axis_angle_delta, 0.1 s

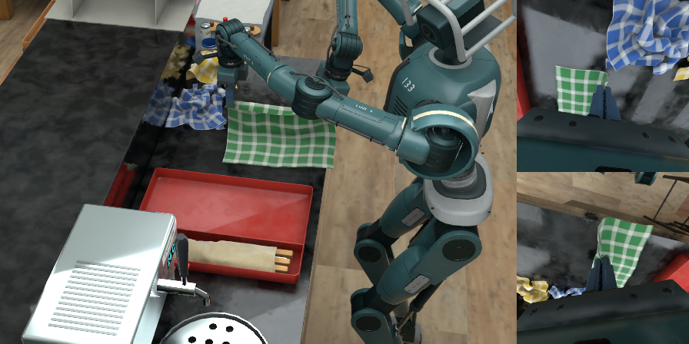R 328 -45 111, 25 0 -97, -41 91 -10, 3. L 574 -47 112, 1 1 -100, -6 -100 -1, 3. Base. Camera 271 1597 1359, 10 -73 -67, -99 -14 1

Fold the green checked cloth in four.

right position: 0.0 -0.8 -0.7; gripper: 0.4
left position: 0.0 -0.8 -0.7; rotation: -0.06 -0.88 -0.48 0.1; gripper: 0.4
base: 0.0 0.0 0.0
